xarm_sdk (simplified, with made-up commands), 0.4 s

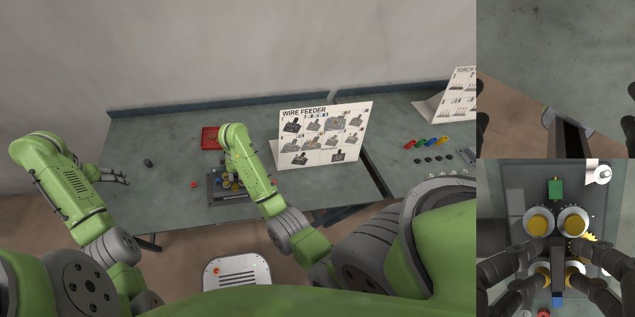R 460 -45 127, 0 0 -100, -100 0 0, 24, tips 19 -19 146, 18 21 146, -18 21 146, -18 -18 146. L 419 423 208, 0 0 -100, 49 -87 0, 126, tips 18 74 147, 18 -74 147, -18 -74 147, -18 74 147. Base. Head -8 58. Camera 101 -8 830, 52 -8 -85, -14 -99 0
right.set_servo_cartesian([460.5, -45.4, 127.5, -179.9, 0.1, -89.8])
right.set_gripper_position(159)
right.move_thumb(18.5, -18.6, 146.0)
right.move_index(18.4, 21.0, 145.6)
right.move_middle(-18.4, 20.6, 145.8)
right.move_ring(-18.4, -18.0, 146.1)
left.set_servo_cartesian([418.8, 423.4, 208.3, 180.0, 0.0, 29.2])
left.set_gripper_position(850)
left.move_thumb(18.4, 74.0, 146.6)
left.move_index(18.4, -74.1, 146.5)
left.move_middle(-18.4, -74.1, 146.5)
left.move_ring(-18.4, 74.1, 146.5)
base.move(0.0, 0.0, 0.0)
head.move(-8.1, 58.0)

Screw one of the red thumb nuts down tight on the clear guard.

right.set_servo_cartesian([460.4, -44.9, 127.5, -180.0, 0.2, -89.8])
right.set_gripper_position(237)
right.move_thumb(18.5, -25.1, 146.7)
right.move_index(18.4, 25.4, 146.2)
right.move_middle(-18.4, 26.1, 146.3)
right.move_ring(-18.4, -25.3, 146.9)
left.set_servo_cartesian([418.9, 423.7, 208.1, 180.0, 0.0, 29.2])
base.move(0.1, 0.1, 0.0)
head.move(-8.2, 57.8)
